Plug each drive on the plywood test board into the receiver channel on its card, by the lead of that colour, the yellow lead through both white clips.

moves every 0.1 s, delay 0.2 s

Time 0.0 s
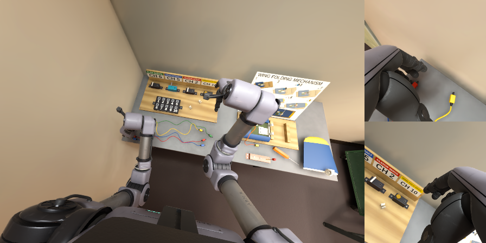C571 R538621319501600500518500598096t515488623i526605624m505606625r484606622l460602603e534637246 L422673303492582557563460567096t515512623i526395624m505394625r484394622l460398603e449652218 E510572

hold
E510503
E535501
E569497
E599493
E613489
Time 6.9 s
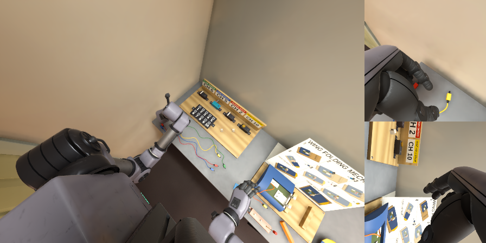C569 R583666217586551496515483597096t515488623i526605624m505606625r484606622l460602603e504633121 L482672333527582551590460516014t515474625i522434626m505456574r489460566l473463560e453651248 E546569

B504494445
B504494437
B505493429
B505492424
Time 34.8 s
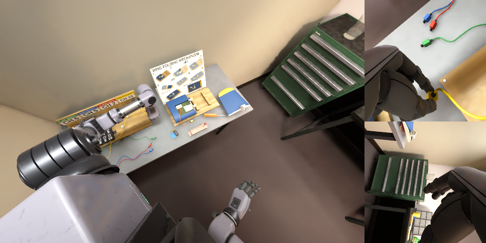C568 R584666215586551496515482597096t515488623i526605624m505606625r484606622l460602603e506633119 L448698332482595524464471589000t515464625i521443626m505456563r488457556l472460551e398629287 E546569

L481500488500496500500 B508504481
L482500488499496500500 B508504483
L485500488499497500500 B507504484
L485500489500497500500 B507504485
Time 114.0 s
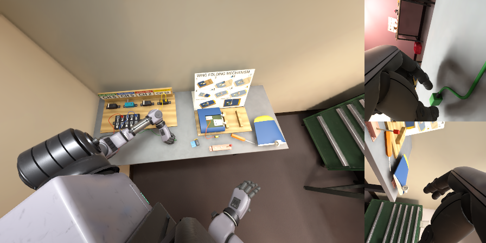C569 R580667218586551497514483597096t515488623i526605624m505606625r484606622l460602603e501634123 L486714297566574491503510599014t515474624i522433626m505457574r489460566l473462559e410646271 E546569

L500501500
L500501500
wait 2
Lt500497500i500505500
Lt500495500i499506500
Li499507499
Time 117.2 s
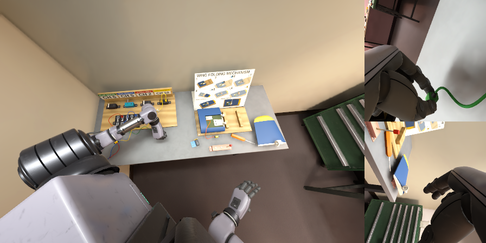C569 R580667218586551497514482597096t515488623i526605624m505606625r484606622l460602603e502634122 L465702304542590507516485598000t515465624i521444626m505456563r488457556l472460551e392636272 E546569

L452485512519508520500t504483494i499517493m500499499
L451485512519508521500t504483494l500500499
L452486512519508521500i499518492
L453486513518508521500
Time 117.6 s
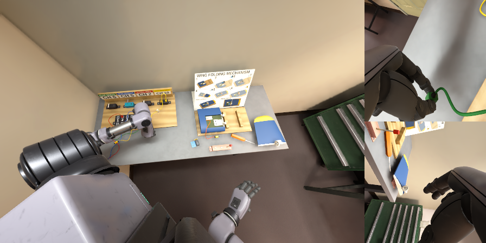C569 R580667218586551497514483597096t515488623i526605624m505606625r484606622l460602603e502634122 L444696310518594529534466588000t514464624i521444626m505455563r488457556l472460551e384631268 E546569

L454486515517508520500
L456488521515507519500
L457491527512507518500
L458494530509507517500
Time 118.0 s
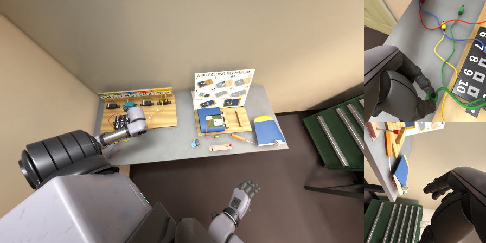C569 R580667218586551497514483597096t515488623i526605624m505606625r484606622l460602603e502634122 L422689318495585553556458572000t514464624i521444626m505455562r488457556l472460550e379627261 E546569

L457497532507507516500
L457499532505506514500
L458501532504506513500
L457501531504506512500
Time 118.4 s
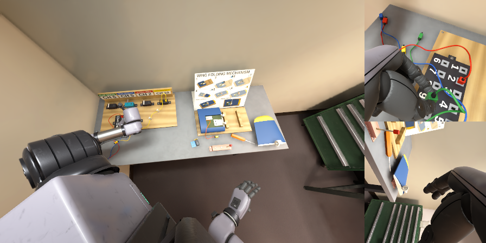C569 R580667218586551497514483597096t515488623i526605624m505606625r484606622l460602603e502634122 L407687329484577562570464562000t514464624i521444626m505455562r488457556l472460550e373618270 E546569

L457502530503506510500
L456503529502506508500
L456506528502507506500
L455509526502508503500
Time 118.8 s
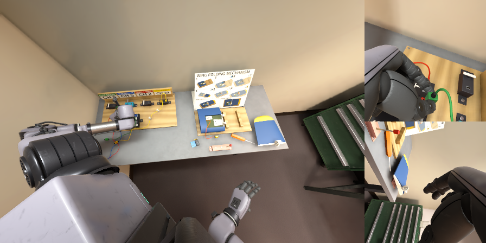C569 R580667218586551497514482597096t515488623i526605624m505606625r484606622l460602603e502634122 L387688344478571567580474554000t514464624i521444626m505455562r488457556l472460550e369607280 E546569

L459511521501508500500
L465510516500507499500
L476508510499505498500
L487505505499503499500
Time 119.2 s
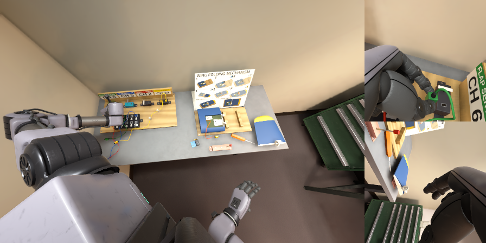C569 R580667218586551497514482597096t515488623i526605624m505606625r484606622l460602603e502634122 L370691354484569571586475544000t514464624i521444626m505455562r488457556l472460550e366598286 E546569

L494502502t505485495i499515494
Lt504490497i499510496
Lt504492498i499508497
Lm500501501l500500501
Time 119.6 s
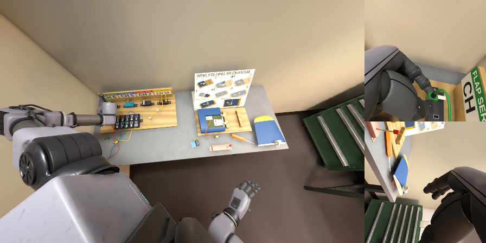C569 R580667218586551497514483597096t515488623i526605624m505606625r484606622l460602603e501634122 L367693355487570570587474542000t514464624i521444626m505455562r488457556l472460550e366596286 E546569

Li499509497
hold
L501502503501502501500
L502505507501503503500
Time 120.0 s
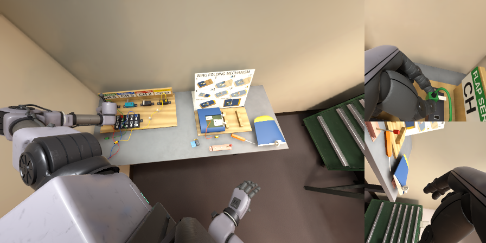C569 R580667218586551497514483597096t515488623i526605624m505606625r484606622l460602603e501634122 L367693355487570570587474542001t516465624i521443626m505456563r488457556l472460551e366596286 E546569

L504510511501505505500
L505514514501507507500
L505517512501507507500t502491497i499510496
L504516508501505505500t502489497i499512496
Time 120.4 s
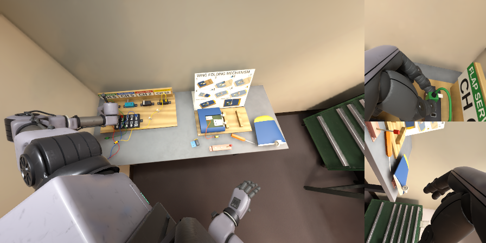C569 R580667218586551497514483597096t515488623i526605624m505606625r484606622l460602603e501634123 L368696359487568572591480535001t516465624i521443626m505456563r488457556l472460551e369609279 E546569

L502512505501503503500t502487496i499513495
L501506502t502489497i499511496m500499499l500500499
L500503500t502492498i499508497
hold
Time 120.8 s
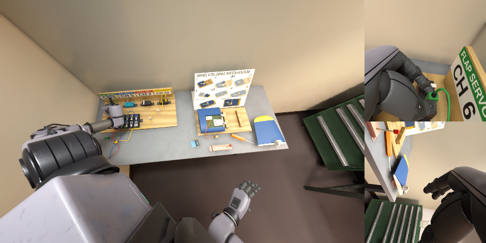C569 R580667218586551497514483597096t515488623i526605624m505606625r484606622l460602603e501634123 L369701362487567573594484531000t515465624i521444626m505456563r488457556l472460551e375619275 E546569

L500500500m500500501l500500501
Lt503491497
hold
hold
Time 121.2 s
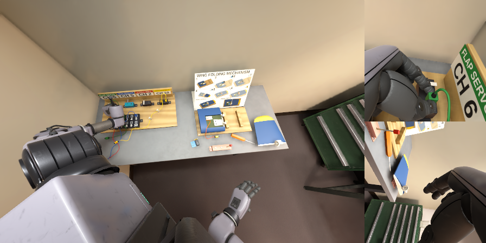C569 R580667218586551497514483597096t515488623i526605624m505606625r484606622l460602603e501634123 L369701362487567573594484531001t515465624i521444626m505455563r488457556l472460551e375619275 E546569

hold
L499501500500501501500
L499503500500502502500
L499505499501502502500
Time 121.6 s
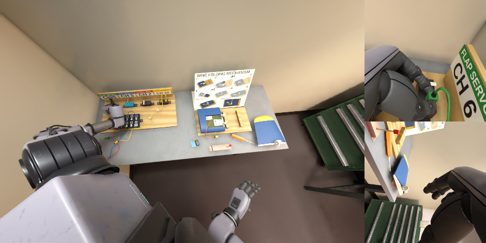C569 R580667218586551497514483597096t515488623i526605624m505606625r484606622l460602603e501634122 L369701362487567573594484531001t515465624i521443626m505455563r488457556l472460552e375619275 E546569

L500506499501501502500
L500506499
L501505500500500501500
L501506499i499510496
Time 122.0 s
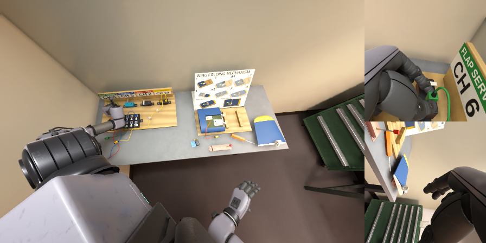C569 R580667218586551497514483597096t515488623i526605624m505606625r484606622l460602603e501634123 L369703361487566574595487529001t515465624i521443626m505455563r488457556l472460552e377622273 E546569

L501507499499500501500t501489497i499512496
L501508499t501487496i499513495l500500499
L501508499t501486495i499515494m500500499
L501508498500500501500t502484495i499516493
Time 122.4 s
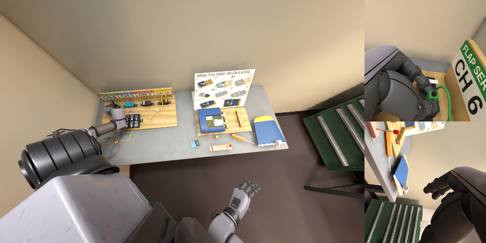C569 R580668218586551497514483597096t515488623i526605624m505606625r484606622l460602603e501634122 L369705361486566574595488528001t516465624i521444626m505455563r488457556l472460552e379625272 E546569

L502509498t502482494i499517493
L502509498t501483494
L501509498i499518492
hold
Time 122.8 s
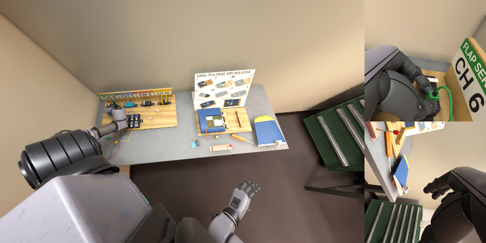C569 R580668219586551497514482597096t515488623i526605624m505606625r484606622l460602603e501634122 L369706362485565575595490528000t517464624i521444626m505455563r488457556l472460551e381626272 E546569

hold
L501505498
L500502498
L500500499499499498500
L500498499
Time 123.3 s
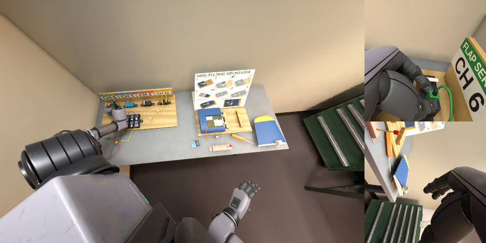C569 R580668218586551497514482597096t515488623i526605624m505606625r484606622l460602603e501634122 L369705361485565574595489528000t516464624i521444626m505455563r488457556l472460551e380626272 E546569

L500498499499500498500
hold
L500499499500500500500
hold
